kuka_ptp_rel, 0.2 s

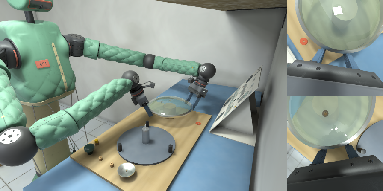R joints 66 20 -77 109 -126 82 38, 704 164 882, 29 30 -91, 73 -69 0, 57. L joints 68 44 -64 75 -84 101 -103, 872 343 884, -29 -31 -91, -73 68 0, 57. Torso joints 643. Base. Camera 1123 -537 1325, -49 78 -39, 85 53 -3

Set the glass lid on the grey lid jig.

R: PTP_REL {A1 1.45, A2 0.16, A3 1.53, A4 0.70, A5 2.40, A6 1.29, A7 -0.32}
R: GRIP(57.0)
L: PTP_REL {A1 1.47, A2 0.20, A3 0.54, A4 0.75, A5 0.89, A6 1.64, A7 1.27}
L: GRIP(57.0)
